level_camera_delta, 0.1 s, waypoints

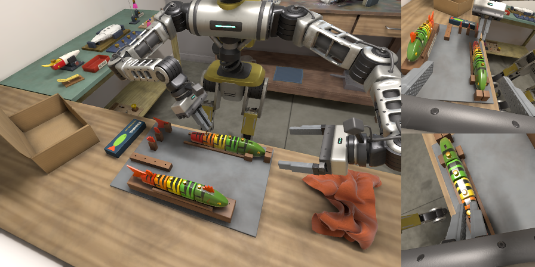R -18 494 504, 47 85 -25, -52 4 -85, 9. L 190 430 347, -82 38 43, 46 0 89, 110. Base. Camera 595, -5 72 69, 100 7 0

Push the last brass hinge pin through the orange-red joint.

R500505500500500501491 L500500500500500500500 B499500500
